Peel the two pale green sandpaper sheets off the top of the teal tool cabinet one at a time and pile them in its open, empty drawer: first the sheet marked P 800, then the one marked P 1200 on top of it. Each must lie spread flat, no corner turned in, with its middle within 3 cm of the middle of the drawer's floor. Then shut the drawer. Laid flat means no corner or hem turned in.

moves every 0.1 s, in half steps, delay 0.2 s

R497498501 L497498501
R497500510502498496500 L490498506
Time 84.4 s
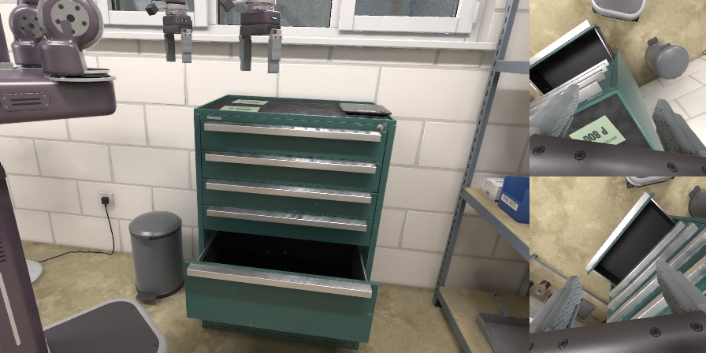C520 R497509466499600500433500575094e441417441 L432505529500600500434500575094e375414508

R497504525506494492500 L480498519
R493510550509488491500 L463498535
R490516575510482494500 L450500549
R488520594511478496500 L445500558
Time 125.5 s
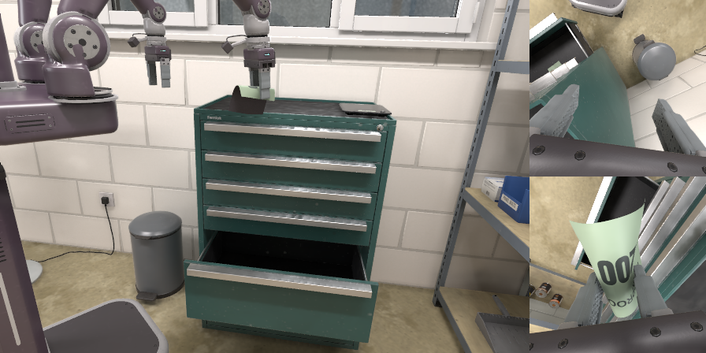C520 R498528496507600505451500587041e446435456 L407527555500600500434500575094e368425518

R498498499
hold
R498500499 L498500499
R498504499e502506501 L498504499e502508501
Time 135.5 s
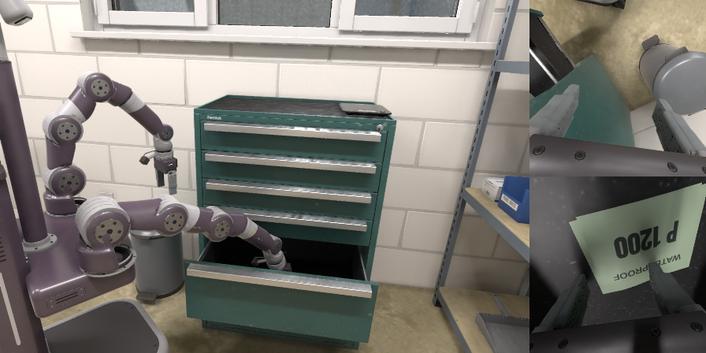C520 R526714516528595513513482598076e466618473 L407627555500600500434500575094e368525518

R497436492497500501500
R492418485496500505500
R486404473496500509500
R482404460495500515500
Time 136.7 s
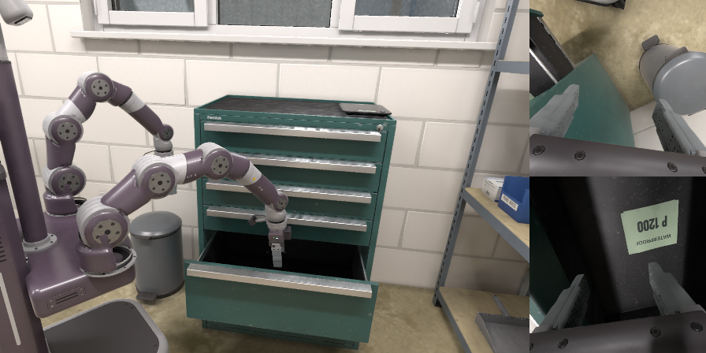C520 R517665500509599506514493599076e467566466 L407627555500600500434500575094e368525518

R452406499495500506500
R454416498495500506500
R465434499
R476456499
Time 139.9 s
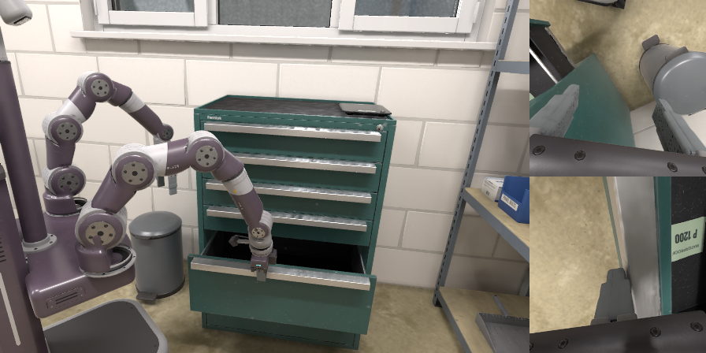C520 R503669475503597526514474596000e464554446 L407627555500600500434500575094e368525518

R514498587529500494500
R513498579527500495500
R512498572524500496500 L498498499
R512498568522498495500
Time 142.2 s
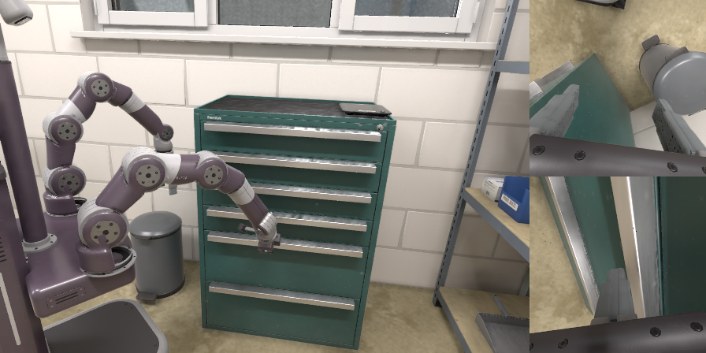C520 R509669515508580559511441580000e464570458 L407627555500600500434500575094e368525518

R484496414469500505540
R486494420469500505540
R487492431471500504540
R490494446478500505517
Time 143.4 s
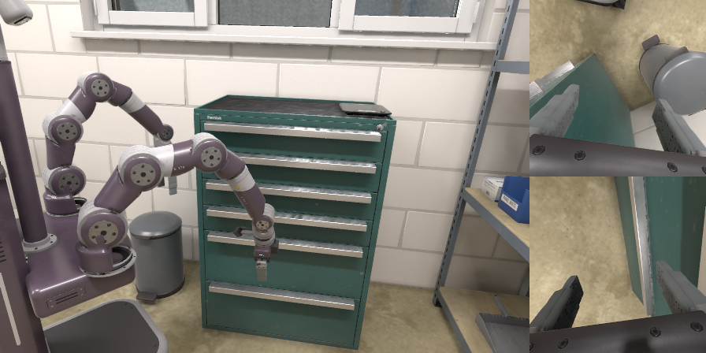C520 R505668488503596528513472595094e465557453 L407627555500600500434500575094e368525518

hold
hold
hold
hold
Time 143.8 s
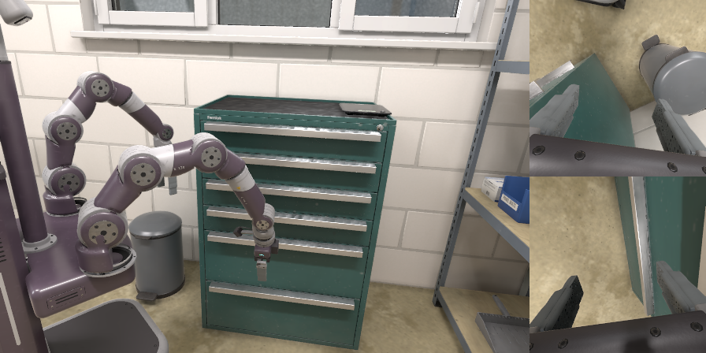C520 R505668488503596528513472595094e465557453 L407627555500600500434500575094e368525518

done
